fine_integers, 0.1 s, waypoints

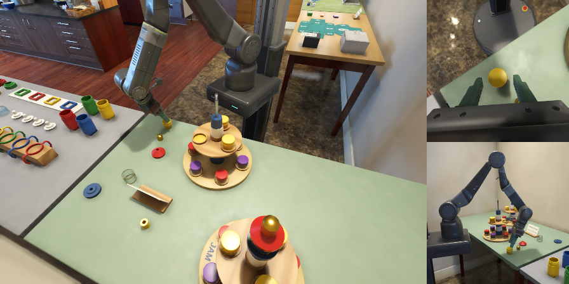R 427 -146 72, -41 7 -91, 17 99 0, 56. Base. Camera 799 498 626, -51 -48 -72, -66 75 -3
42724,-14592,7200,-2298,-27018,-538,5630,0,0,0

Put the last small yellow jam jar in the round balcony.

41949,-14511,3895,-2297,-27010,-543,5630,33,60,0
